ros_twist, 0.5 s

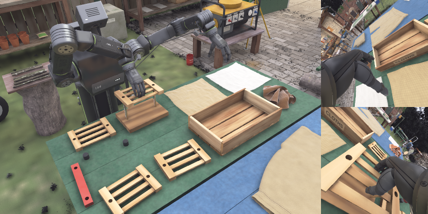R 341 64 157, 0 0 -100, 100 -5 0, 50, tips 10 9 104, 17 71 105, 3 72 105, -11 72 102, -23 68 92. L 477 455 251, 0 -1 -100, -98 -21 0, 81, tips 13 10 103, 18 -89 104, 3 -90 105, -11 -90 102, -24 -88 86. Base. Camera 1284 -450 858, -66 44 -60, 59 80 -6

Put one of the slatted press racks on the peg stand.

right_twist: {linear: {x: 0.000, y: -0.002, z: -0.012}, angular: {x: 0.00, y: 0.00, z: 0.00}}
right_gripper: {position: 0.035}
right_thumb: {thumb_x: 0.003, thumb_y: 0.000, thumb_z: -0.002}
right_index: {index_x: 0.000, index_y: 0.000, index_z: 0.000}
right_middle: {middle_x: 0.000, middle_y: 0.000, middle_z: 0.000}
right_ring: {ring_x: 0.000, ring_y: 0.000, ring_z: 0.000}
right_little: {little_x: 0.000, little_y: 0.000, little_z: 0.000}
left_twist: {linear: {x: 0.000, y: 0.000, z: 0.000}, angular: {x: 0.00, y: 0.00, z: 0.00}}
left_gripper: {position: 0.081}
left_thumb: {thumb_x: 0.000, thumb_y: 0.000, thumb_z: 0.000}
left_index: {index_x: 0.000, index_y: 0.000, index_z: 0.000}
left_middle: {middle_x: 0.000, middle_y: 0.000, middle_z: 0.000}
left_ring: {ring_x: 0.000, ring_y: 0.000, ring_z: 0.000}
left_little: {little_x: 0.000, little_y: 0.000, little_z: 0.000}
cmd_vel: {linear: {x: 0.000, y: 0.000}, angular: {z: 0.000}}
